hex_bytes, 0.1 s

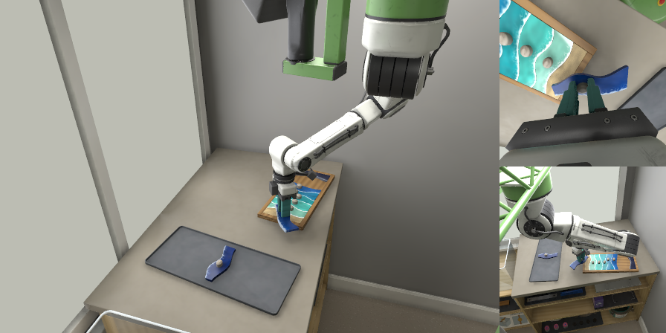R 85 733 962, 0 100 0, 25 0 -97, 21. Base. Camera 802, -2 50 86, 100 4 0

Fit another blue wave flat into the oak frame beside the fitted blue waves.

8C071C7FE7FB7FB72EE08800800800
